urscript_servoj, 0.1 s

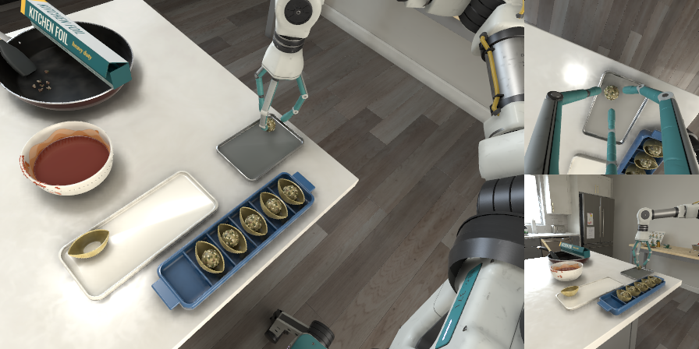R joints 125 55 -122 98 -74 82 52, 524 -267 48, 0 0 -100, -97 25 0, 49, tips 0 -30 200, 27 16 200, -27 16 200. Torso joints 298. Base. Camera 235 261 656, 27 -51 -81, -77 -62 14
servoj([2.1817, 0.9649, -2.1215, 1.7120, -1.2962, 1.4357, 0.9007])
rq_move(184)
set_thumb([0.000, -0.030, 0.200])
set_index([0.027, 0.016, 0.200])
set_middle([-0.027, 0.016, 0.200])
set_torso([0.298])
set_base([0.000, 0.000, 0.0000])

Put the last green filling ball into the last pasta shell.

servoj([2.1492, 0.9679, -2.1286, 1.7196, -1.3193, 1.4021, 0.9075])
rq_move(213)
set_thumb([0.000, -0.021, 0.200])
set_index([0.017, 0.010, 0.200])
set_middle([-0.019, 0.011, 0.200])
set_base([0.000, 0.000, -0.0002])
